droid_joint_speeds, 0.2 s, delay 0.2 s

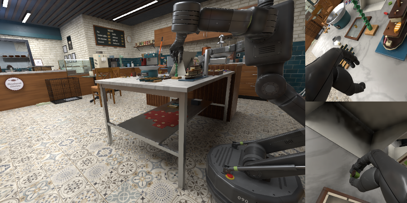R joints 89 71 -84 63 90 -57 -2, 548 -589 836, -12 2 -99, 99 -12 -12, 9, tips 15 32 125, 24 54 126, 6 59 125, -10 41 58, -21 40 53. L joints 101 53 -80 120 77 -69 35, 471 130 952, 0 0 -100, -82 58 0, 48, tips 15 -15 125, 24 -78 126, 6 -78 126, -9 -40 66, -21 -39 59. Torso joints 205. Base. Camera 25 976 934, 61 -75 -27, -78 -62 -4

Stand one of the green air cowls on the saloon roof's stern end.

[0.29, -0.09, 0.14, 0.39, -0.23, -0.44, 0.40, 1.00, 0.000, 0.000, 0.000, 0.000, 0.000, 0.000, 0.000, 0.000, 0.000, 0.000, 0.000, 0.000, -0.002, 0.005, -0.009, 0.00, 0.00, 0.00, 0.00, 0.00, 0.00, 0.00, 0.50, 0.000, 0.000, 0.000, 0.000, 0.000, 0.000, 0.000, 0.000, 0.000, 0.000, 0.000, 0.000, 0.000, 0.000, 0.000, 0.000, 0.000, 0.000, 0.00]
